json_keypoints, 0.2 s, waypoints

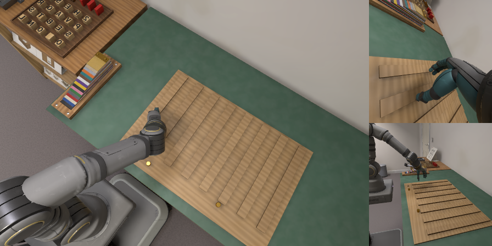R 423 -3 932, 4 -3 -100, 77 64 1, 63, tips 12 2 104, 18 77 105, 3 78 105. Base. Camera 245 -218 1702, 30 17 -94, 58 -81 4
{"arm": {"points": [418.4, 1.3, 1051.8, 390.6, -29.4, 931.7, 454.6, 23.8, 932.2], "thumb": [12.2, 1.6, 104.4], "index": [17.7, 77.0, 104.9], "middle": [3.1, 77.8, 105.5]}, "base": [0.0, 0.0, 0.000]}

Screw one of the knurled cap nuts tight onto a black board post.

{"arm": {"points": [363.9, -22.2, 1051.8, 348.6, -67.6, 934.1, 382.4, 8.8, 929.9], "thumb": [12.2, 1.5, 104.4], "index": [17.8, 77.1, 104.9], "middle": [3.1, 77.6, 105.4]}}
